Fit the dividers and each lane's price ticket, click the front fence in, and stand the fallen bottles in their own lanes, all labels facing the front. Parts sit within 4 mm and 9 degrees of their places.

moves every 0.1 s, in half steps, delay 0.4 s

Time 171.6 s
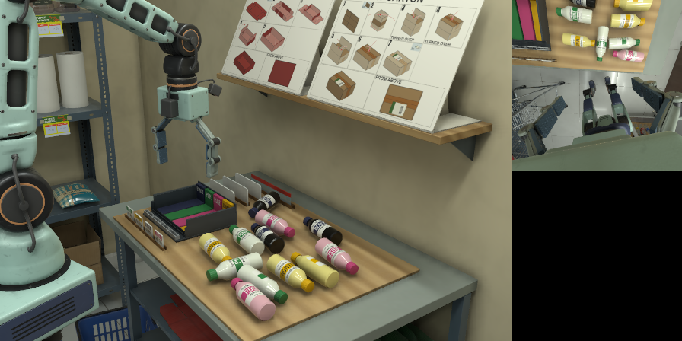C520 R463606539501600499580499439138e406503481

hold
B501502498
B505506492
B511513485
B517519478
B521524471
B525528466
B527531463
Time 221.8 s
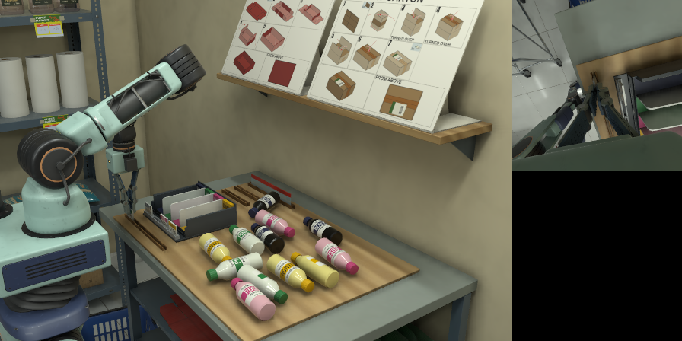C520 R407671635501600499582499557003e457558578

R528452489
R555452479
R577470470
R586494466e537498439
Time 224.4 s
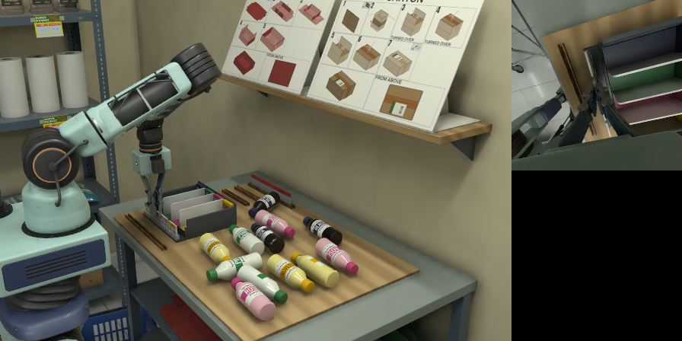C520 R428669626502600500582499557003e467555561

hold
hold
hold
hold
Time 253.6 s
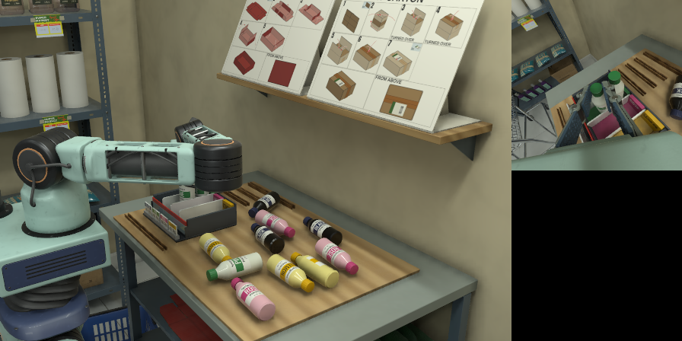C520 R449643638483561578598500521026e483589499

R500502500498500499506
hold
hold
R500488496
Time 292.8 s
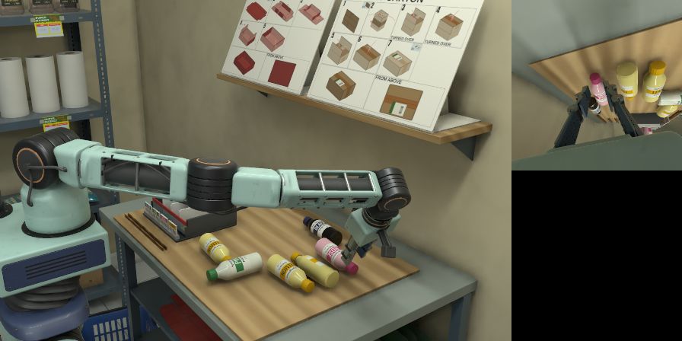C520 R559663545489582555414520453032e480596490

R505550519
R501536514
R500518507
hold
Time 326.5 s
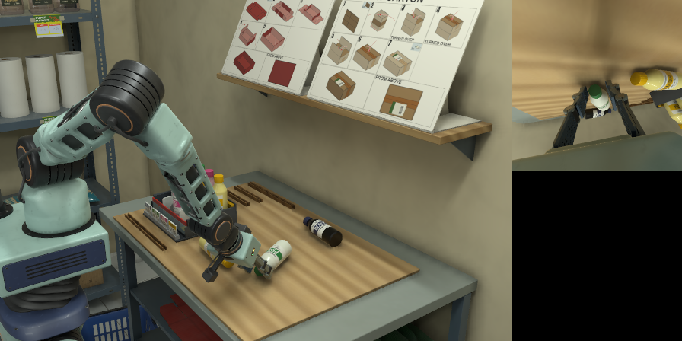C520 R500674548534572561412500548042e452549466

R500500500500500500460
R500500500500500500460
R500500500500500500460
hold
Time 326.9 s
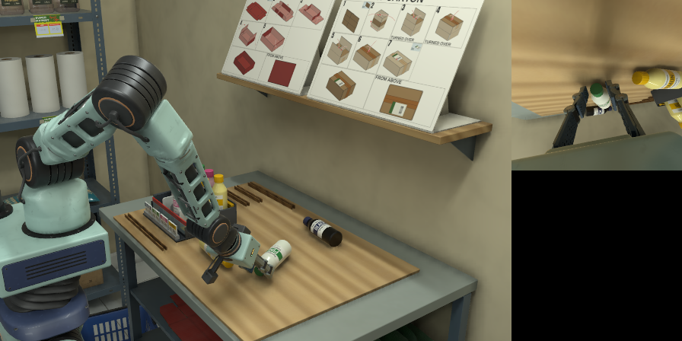C520 R501674547535571561413501549042e452548467

hold
hold
R499496502497500501500
R498484508489498507500
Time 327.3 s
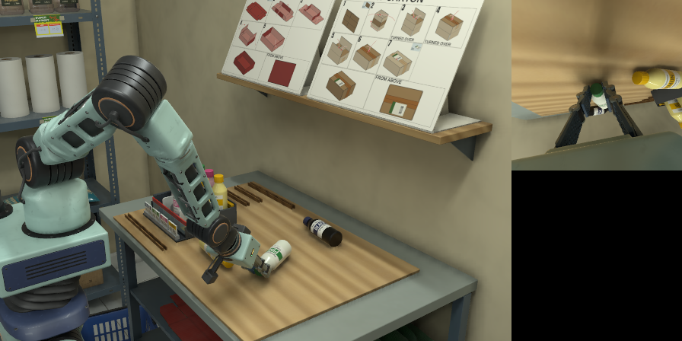C520 R501674547535571561413501549026e452548467

R495468516476494513500
R493448526462492519500e482442538
R492432533452490525500e487448544
R493426542444488527500e512456576
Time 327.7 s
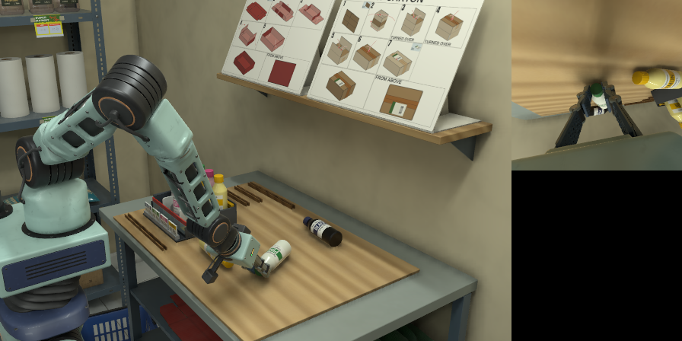C520 R501673547535571561413501549025e452547468

R496422561438484528500e540468616
R506414567438472521500e551486627
R519404561448450513500e546502610
R529400548459432506500
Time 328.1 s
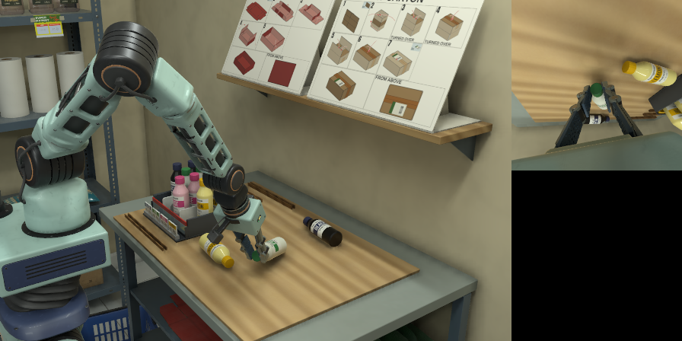C520 R500663552520590539410501544025e449535477

R534400544467422501500
R531404542473420495500
R522404544475418492500
R508408549475418487500
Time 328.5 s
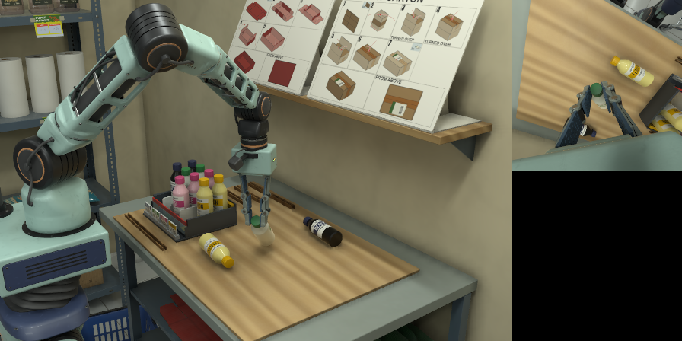C520 R502644564502600496402502522025e459531502

R491414560477418484500
R468430567480420483500
R443448575484422481500
R423466580490426482500e457466513
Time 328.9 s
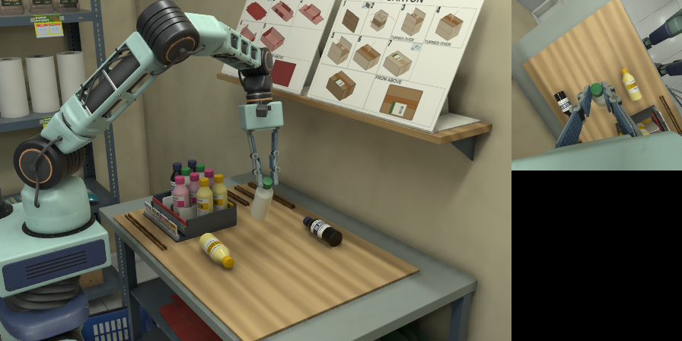C520 R508622574512596476408502461025e460530516

R410480579493434484500e463474510
R407490572496442488500
R401494571497442486500
R397494569499440486500
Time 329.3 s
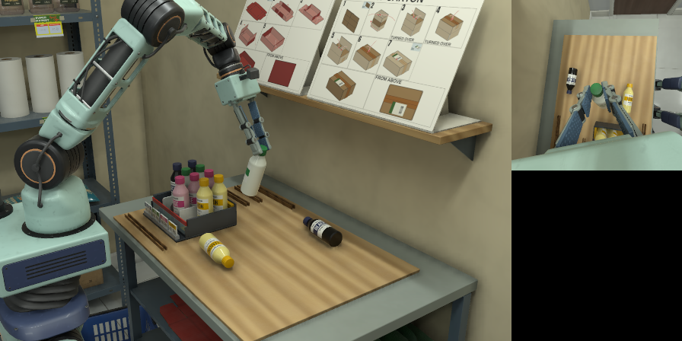C520 R502606589540589476447501415025e451522523

R396494563501442487500e471482498
R397496561503444488500e479488504
R397498561503450488500e480490514
R395502560503456490500e482494526
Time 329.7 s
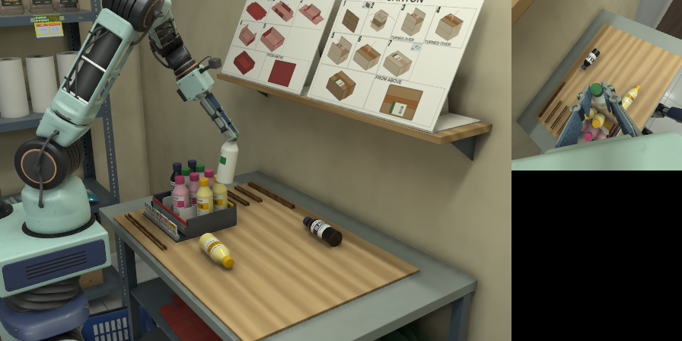C520 R481603606558582497493501400025e442516526

R395504560502462492500e480496537
R413504550503472495500e481496540
R434504539502480497500e486498534
R462502524501488498500
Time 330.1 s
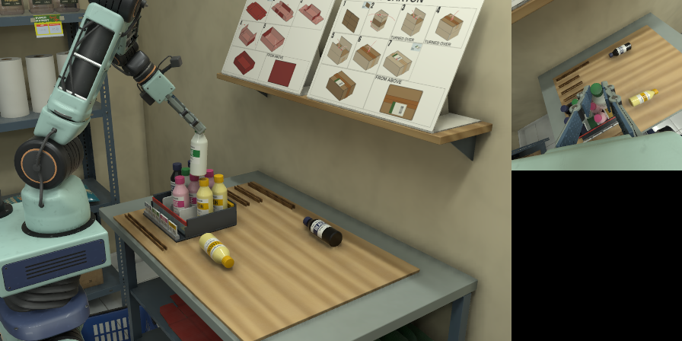C520 R458602620562575523534500406025e436512527

R486500508
hold
hold
R500500500
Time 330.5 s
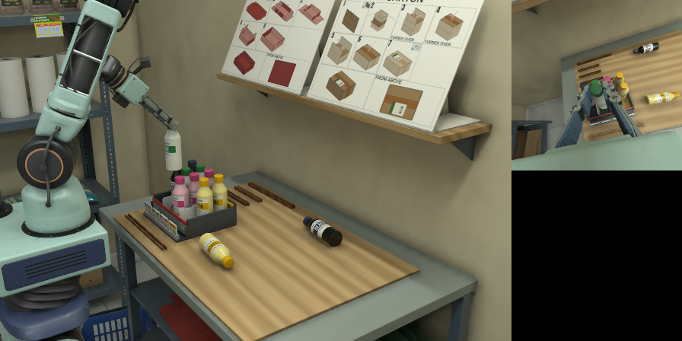C520 R438603631559571538555499416025e432511536

R502510501
R501530503503502499500
R501550503
R499566502e519522549
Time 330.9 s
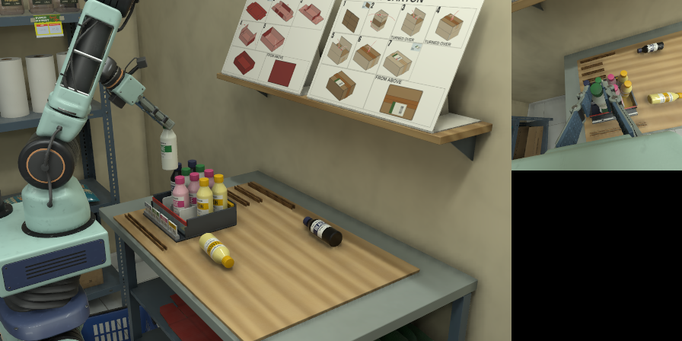C520 R437604632559571540556500417025e431511536

R500574500e531532556
R500576500e530538558
R498576499e530542558
R498578499e529546560
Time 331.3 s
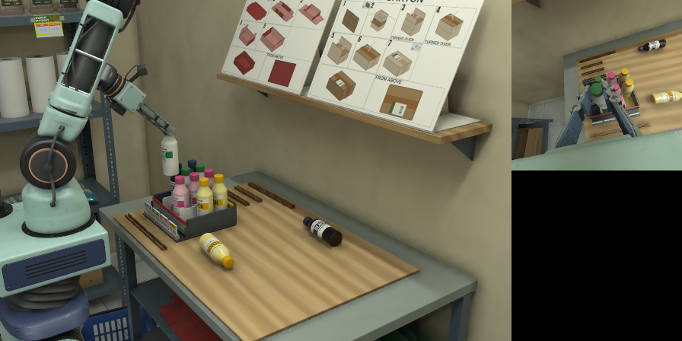C520 R437610633559570540556500417025e432512541

R500570500e525544555
R500556500e519538542
R499540497e513528529
R499528497e506520520
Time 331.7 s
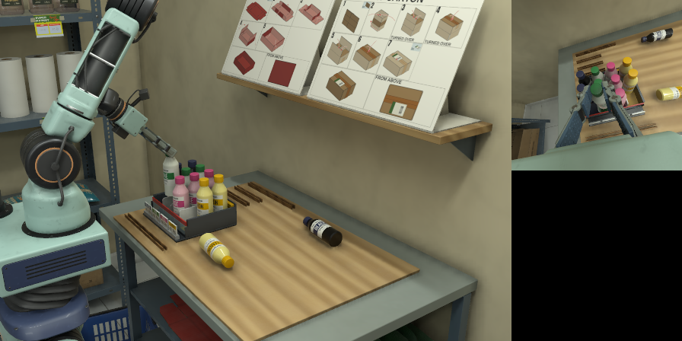C520 R437627633559570540556500417025e438520554

R498516499e504512512
hold
hold
hold
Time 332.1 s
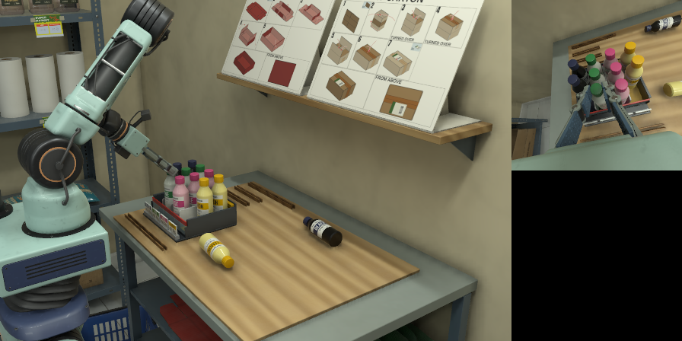C520 R437640633559570540556500417025e443529564

R500502500499502502510
R500502500499502502507
R500500500500500500500
hold
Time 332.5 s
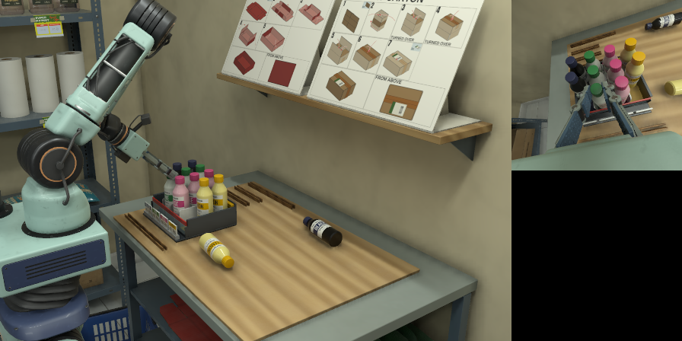C520 R437642633559570540556500417025e443530566

R500496500
R495478497
R490454489499502502500
R493428481497510510500e478448433
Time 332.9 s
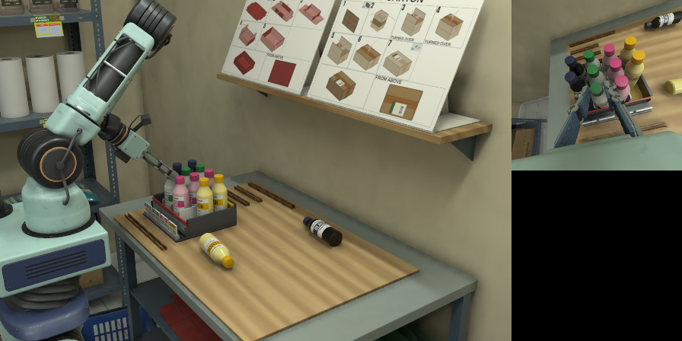C520 R437642633559570539555500417032e443530566

R504414474493518519500e474438404
R522424457491528530500e472440389
R536438437492536537500e488458385
R547460423493536538500e517484388
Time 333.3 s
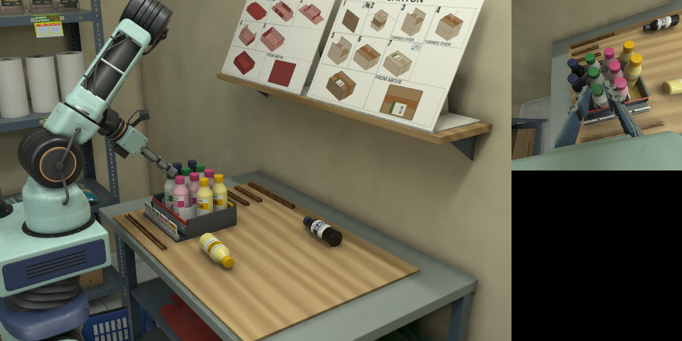C520 R435637632559571539555500416032e441526562

R558482413495536539500e553514390
R563496405498538538500e570536386
R570500397499540539500e563546374
R570502393503540542500e550554364
